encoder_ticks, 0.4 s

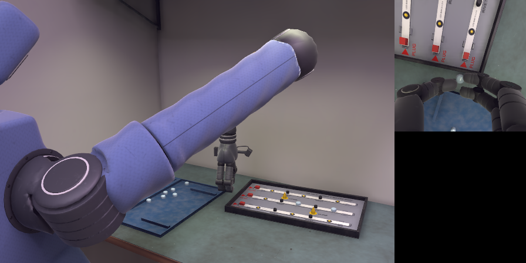R joints 119 31 -127 97 -66 22 -35, 818 -215 63, -1 0 -100, -99 -13 1, 7, tips 0 -18 159, 15 15 160, -15 10 159. Torso joints 539. Base. Camera -411 -719 635, 86 44 -26, 44 -90 -3
3400,2396,603,3149,1293,2298,1651,7,0,-18,159,15,15,160,-15,10,159,539,0,0,2048

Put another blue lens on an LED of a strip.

3375,2423,590,3039,1266,2307,1474,4,0,-16,158,15,12,159,-15,10,159,539,0,0,2048
